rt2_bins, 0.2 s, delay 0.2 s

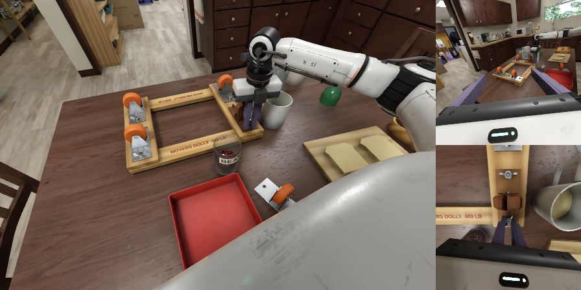R 481 -349 64, 0 0 -100, -30 -95 0, 14. L 435 345 308, 48 -86 -17, -87 -48 -1, 128. Base. Head -29 50. Camera 137 -37 500, 56 -30 -77, -48 -88 0

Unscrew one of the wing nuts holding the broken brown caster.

0 128 128 128 128 128 129 163 128 128 128 128 128 128 0 128 128 128 128 128
